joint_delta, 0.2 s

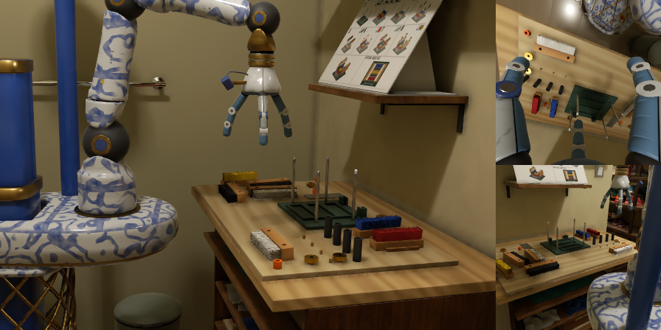R joints 5 3 -14 101 1 76 -109, 419 -120 259, 0 0 -100, 0 100 0, 142, tips 0 -82 147, 71 41 147, -71 41 147. Torso joints 518. Base. Camera 281 -1409 445, 9 98 -20, 100 -8 3

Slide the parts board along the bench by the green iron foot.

R501500499501501500498500 B489484527
